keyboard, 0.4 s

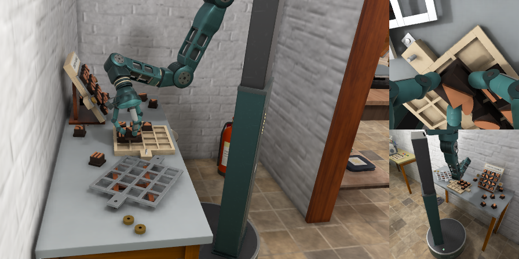R -178 550 1183, 17 98 -8, -50 15 85, 38, tips 0 -27 152, 24 14 152, -24 14 152. Base. Camera 637, 4 41 91, 100 -9 0

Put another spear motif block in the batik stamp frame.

> d19 f21 w4 i1 e2 l2 x15
